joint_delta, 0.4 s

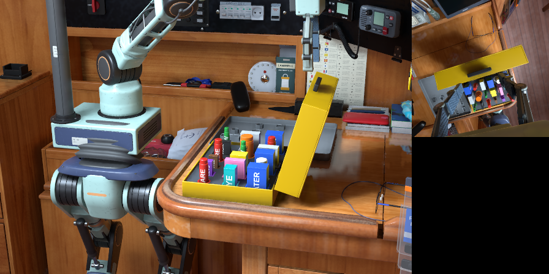R joints -54 -48 -110 45 -47 103 10, -90 -588 351, 0 -6 -100, -100 4 0, 97. Torso joints 284. Base. Camera -1704 -760 720, 91 26 -34, 27 -96 -1

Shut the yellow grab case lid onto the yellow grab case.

R530494511561501453491500
